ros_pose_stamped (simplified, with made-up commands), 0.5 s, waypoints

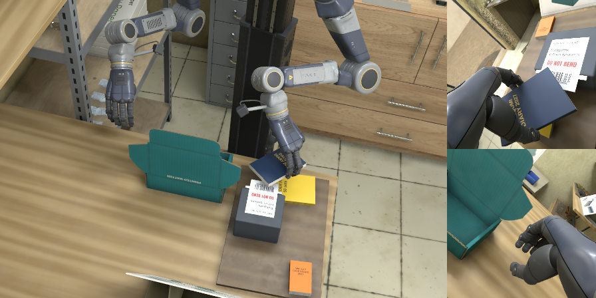R 450 -172 992, 14 13 -98, 87 46 18, 25, tips 15 27 124, 21 67 125, 4 67 125, -12 67 121, -28 69 109. L 365 253 962, 3 -1 -100, -45 -89 -1, 79, tips 15 0 125, 24 -94 125, 7 -94 125, -10 -43 56, -22 -42 51. Base. Camera 1413 524 2174, -62 -26 -74, -45 89 6
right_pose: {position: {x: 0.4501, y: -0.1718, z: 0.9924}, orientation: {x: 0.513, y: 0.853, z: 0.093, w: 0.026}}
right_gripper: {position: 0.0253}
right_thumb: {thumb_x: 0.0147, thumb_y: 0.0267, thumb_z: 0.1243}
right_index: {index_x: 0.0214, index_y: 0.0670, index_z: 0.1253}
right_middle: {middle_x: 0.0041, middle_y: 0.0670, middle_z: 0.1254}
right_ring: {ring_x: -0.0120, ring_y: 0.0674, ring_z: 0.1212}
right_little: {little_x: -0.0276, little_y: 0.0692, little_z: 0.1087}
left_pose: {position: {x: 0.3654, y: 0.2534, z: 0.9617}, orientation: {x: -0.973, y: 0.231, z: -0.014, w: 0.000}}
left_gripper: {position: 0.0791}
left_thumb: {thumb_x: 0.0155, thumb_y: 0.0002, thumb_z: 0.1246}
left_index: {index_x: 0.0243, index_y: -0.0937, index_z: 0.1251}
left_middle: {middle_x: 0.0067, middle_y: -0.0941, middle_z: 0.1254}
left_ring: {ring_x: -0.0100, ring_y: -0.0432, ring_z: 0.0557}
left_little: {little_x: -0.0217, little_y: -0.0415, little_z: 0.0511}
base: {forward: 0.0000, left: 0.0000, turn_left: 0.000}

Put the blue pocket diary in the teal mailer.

right_pose: {position: {x: 0.4508, y: -0.1723, z: 0.9921}, orientation: {x: 0.513, y: 0.853, z: 0.092, w: 0.026}}
right_gripper: {position: 0.0257}
right_thumb: {thumb_x: 0.0149, thumb_y: 0.0270, thumb_z: 0.1234}
right_index: {index_x: 0.0212, index_y: 0.0669, index_z: 0.1257}
right_middle: {middle_x: 0.0042, middle_y: 0.0674, middle_z: 0.1254}
right_ring: {ring_x: -0.0120, ring_y: 0.0670, ring_z: 0.1212}
right_little: {little_x: -0.0276, little_y: 0.0685, little_z: 0.1087}
left_pose: {position: {x: 0.4001, y: 0.0884, z: 0.9585}, orientation: {x: -0.864, y: 0.503, z: -0.012, w: -0.007}}
left_gripper: {position: 0.0650}
left_thumb: {thumb_x: 0.0175, thumb_y: -0.0308, thumb_z: 0.1235}
left_index: {index_x: 0.0228, index_y: -0.0764, index_z: 0.1255}
left_middle: {middle_x: 0.0065, middle_y: -0.0802, middle_z: 0.1244}
left_ring: {ring_x: -0.0101, ring_y: -0.0435, ring_z: 0.0555}
left_little: {little_x: -0.0211, little_y: -0.0407, little_z: 0.0519}
base: {forward: 0.0001, left: 0.0000, turn_left: 0.000}
